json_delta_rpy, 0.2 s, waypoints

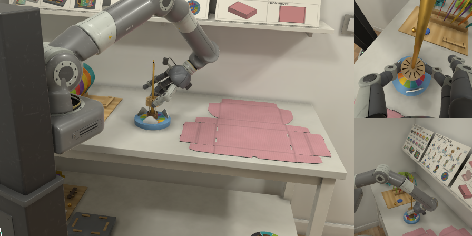R 592 27 107, -47 55 -69, 74 67 2, 54, tips 0 -41 176, 30 95 176, 0 37 178, -30 98 175. Base. Camera -609 -752 666, 80 45 -41, 51 -86 5

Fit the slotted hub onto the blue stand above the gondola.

{"arm": {"position": {"x": -0.3, "y": 0.3, "z": -1.4}, "rotation": {"roll": -0.1, "pitch": -0.1, "yaw": 0.0}, "grip": 0.26, "thumb": {"thumb_x": 0.0, "thumb_y": 5.0, "thumb_z": -1.0}, "index": {"index_x": 0.0, "index_y": -1.0, "index_z": 0.0}, "middle": {"middle_x": 0.0, "middle_y": -7.0, "middle_z": -1.0}, "ring": {"ring_x": 0.0, "ring_y": -0.3, "ring_z": 0.1}}, "base": {"forward": -0.1, "left": 0.0, "turn_left": 0.0}}
